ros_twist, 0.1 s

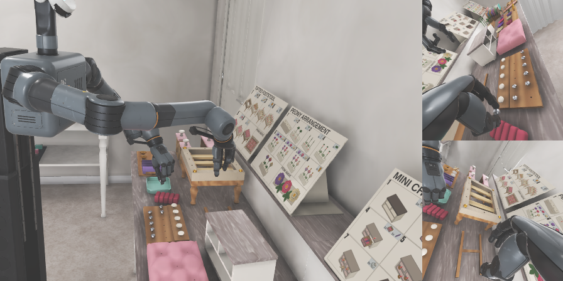R 649 -20 253, 0 0 -100, 23 97 0, 42, tips 17 17 124, 26 76 124, 6 76 125, -13 40 66. L 422 141 117, 6 7 -100, -75 66 0, 2, tips 16 -32 123, 24 -58 125, 6 -44 65, -13 -42 58. Base. Camera 676 -1238 759, -5 95 -32, 99 8 8

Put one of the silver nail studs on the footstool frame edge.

right_twist: {linear: {x: 0.000, y: 0.000, z: 0.000}, angular: {x: 0.00, y: 0.00, z: 0.00}}
right_gripper: {position: 0.042}
right_thumb: {thumb_x: 0.000, thumb_y: 0.000, thumb_z: 0.000}
right_index: {index_x: 0.000, index_y: 0.000, index_z: 0.000}
right_middle: {middle_x: 0.000, middle_y: 0.000, middle_z: 0.000}
right_ring: {ring_x: 0.000, ring_y: 0.000, ring_z: 0.000}
left_twist: {linear: {x: 0.081, y: 0.181, z: 0.132}, angular: {x: -0.01, y: 0.00, z: 0.07}}
left_gripper: {position: 0.000}
left_thumb: {thumb_x: 0.000, thumb_y: 0.000, thumb_z: 0.000}
left_index: {index_x: 0.000, index_y: 0.000, index_z: 0.000}
left_middle: {middle_x: 0.000, middle_y: -0.010, middle_z: 0.004}
left_ring: {ring_x: -0.001, ring_y: -0.003, ring_z: 0.011}
cmd_vel: {linear: {x: 0.000, y: 0.000}, angular: {z: 0.00}}
